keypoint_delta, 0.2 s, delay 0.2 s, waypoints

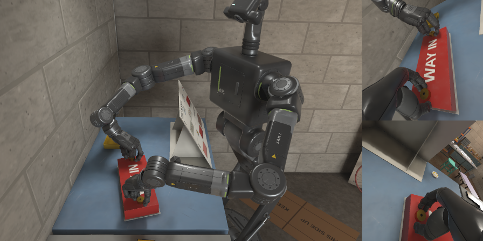R -196 687 900, -1 100 1, 99 1 -13, 31, tips 15 24 124, 24 70 126, 6 69 125, -10 40 60, -22 40 54. L -123 687 658, 1 100 -1, 74 -1 -67, 30, tips 15 -25 124, 24 -69 125, 7 -70 125, -10 -40 62, -22 -40 55. Base. Camera 750, 1 49 87, 100 -3 0

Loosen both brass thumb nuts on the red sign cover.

R499500502533500537472499457t500500500i500499500m500500500r500500506l501500504 L500499502450500483547499522t500500500i500500500m500500500r500500503l500500504 B500499501
